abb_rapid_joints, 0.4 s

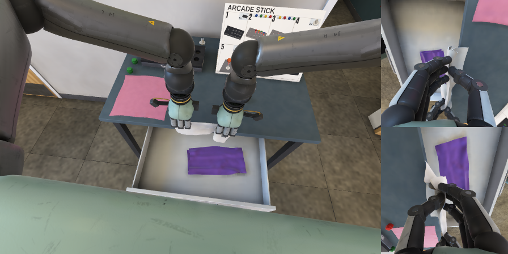R joints 99 20 -114 110 -67 1 -2, 452 -67 906, 1 1 -100, -100 0 -1, 0, tips 0 -8 145, 23 -3 145, 0 9 149, -23 -4 145. L joints 100 23 -112 112 -69 2 -3, 451 84 917, 0 0 -100, 100 -1 0, 0, tips 0 16 143, 23 5 144, 0 0 146, -23 5 144. Torso joints 767. Base. Head 8 60. Camera 122 9 1477, 49 7 -87, 14 -99 0
T_ROB_R: MoveAbsJ [99.5,20.0,-114.1,110.1,-66.9,0.8,-1.6], vmax, fine, tool0;
T_ROB_R: g_MoveTo 0.0;
T_ROB_R: Set_thumb [0.0,-8.4,145.1];
T_ROB_R: Set_index [23.0,-3.3,144.5];
T_ROB_R: Set_middle [0.0,8.6,149.0];
T_ROB_R: Set_ring [-23.0,-4.1,145.0];
T_ROB_L: MoveAbsJ [99.8,22.9,-112.4,111.7,-69.5,1.6,-3.0], vmax, fine, tool0;
T_ROB_L: g_MoveTo 0.0;
T_ROB_L: Set_thumb [0.0,16.3,143.1];
T_ROB_L: Set_index [23.0,4.6,144.4];
T_ROB_L: Set_middle [0.0,-0.1,146.5];
T_ROB_L: Set_ring [-23.0,5.0,144.3];
Set_torso [767.2];
Set_base [0.0,0.0,0.0];
Set_head [8.0,59.9];

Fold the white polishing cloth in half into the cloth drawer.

T_ROB_R: MoveAbsJ [97.3,19.7,-115.1,110.5,-65.9,-1.8,-1.2], vmax, fine, tool0;
T_ROB_R: Set_thumb [0.0,5.2,138.8];
T_ROB_R: Set_index [23.0,-5.3,143.6];
T_ROB_R: Set_middle [0.0,-4.4,143.8];
T_ROB_R: Set_ring [-23.0,-6.4,143.7];
T_ROB_L: MoveAbsJ [97.4,22.8,-113.5,112.2,-68.3,-1.3,-2.5], vmax, fine, tool0;
T_ROB_L: Set_thumb [0.0,12.7,141.8];
T_ROB_L: Set_index [23.0,4.0,144.3];
T_ROB_L: Set_middle [0.0,5.3,143.9];
T_ROB_L: Set_ring [-23.0,4.9,144.0];
Set_head [7.9,59.7];
